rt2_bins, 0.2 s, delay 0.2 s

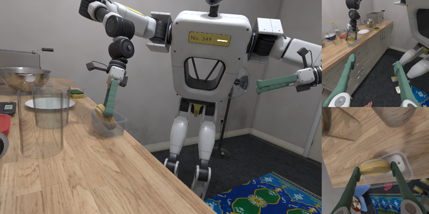R 643 -310 68, 46 2 -89, -76 -51 -40, 98. L 443 217 214, -15 -91 -39, -94 25 -24, 124. Camera 1272 -6 289, -95 -17 -25, -20 97 12

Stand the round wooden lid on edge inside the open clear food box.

0 128 128 128 112 114 130 74 128 128 128 128 128 128 0
